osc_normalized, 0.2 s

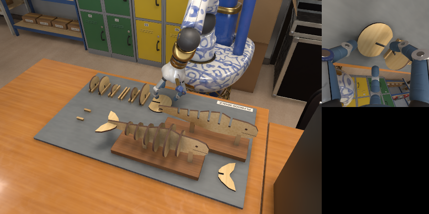R 406 23 79, 7 -31 -95, 21 -92 31, 68, tips 0 -47 147, 34 19 147, -34 20 147. Base. Camera 1045 424 686, -62 -41 -67, -55 84 -1

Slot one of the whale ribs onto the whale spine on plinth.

[-0.009, 0.060, -0.008, -0.152, -0.042, -0.003, 0.36, 0.000, 0.054, 0.000, -0.043, -0.021, 0.000, 0.037, -0.022, 0.001, 0.000, 0.000, 0.000]
